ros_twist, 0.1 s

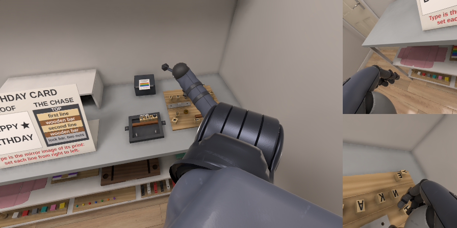R 334 -681 84, 0 1 -100, -15 -99 -1, 21, tips 15 22 125, 15 72 125, 7 43 74, -10 40 66, -21 39 59. L 611 227 99, 0 0 -100, -100 0 0, 96, tips 15 12 123, 21 -106 124, 4 -106 125, -13 -107 122, -28 -104 102. Base. Head -60 48. Camera 89 -68 654, 33 -58 -75, -87 -50 0

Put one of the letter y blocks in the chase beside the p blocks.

right_twist: {linear: {x: -0.130, y: -0.198, z: -0.014}, angular: {x: 0.03, y: 0.02, z: -0.68}}
right_gripper: {position: 0.021}
right_thumb: {thumb_x: 0.000, thumb_y: 0.000, thumb_z: 0.000}
right_index: {index_x: 0.000, index_y: 0.000, index_z: 0.000}
right_middle: {middle_x: 0.000, middle_y: 0.000, middle_z: 0.000}
right_ring: {ring_x: 0.000, ring_y: 0.000, ring_z: 0.000}
right_little: {little_x: 0.000, little_y: 0.000, little_z: 0.000}
left_twist: {linear: {x: 0.000, y: 0.000, z: 0.000}, angular: {x: 0.00, y: 0.00, z: 0.00}}
left_gripper: {position: 0.096}
left_thumb: {thumb_x: 0.000, thumb_y: 0.000, thumb_z: 0.000}
left_index: {index_x: 0.000, index_y: 0.000, index_z: 0.000}
left_middle: {middle_x: 0.000, middle_y: 0.000, middle_z: 0.000}
left_ring: {ring_x: 0.000, ring_y: 0.000, ring_z: 0.000}
left_little: {little_x: 0.000, little_y: 0.000, little_z: 0.000}
cmd_vel: {linear: {x: 0.000, y: 0.000}, angular: {z: 0.00}}
head: {pan: 0.00, tilt: 0.00}
